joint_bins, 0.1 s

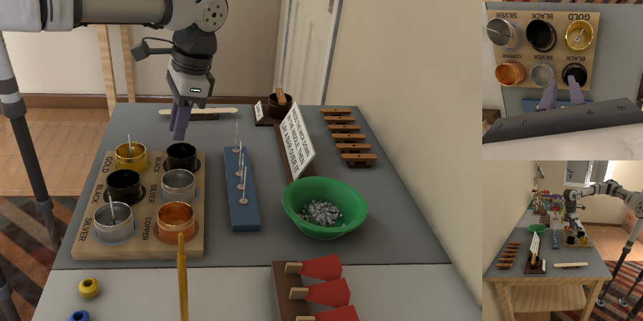R joints 84 99 -95 119 -81 93 18, 579 -192 123, -21 -5 -98, -27 96 1, 22. Torso joints 660. Base. Camera 647 -869 529, 6 82 -57, 100 -5 5

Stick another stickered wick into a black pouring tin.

119 127 127 111 128 129 120 52 128 128 128 128
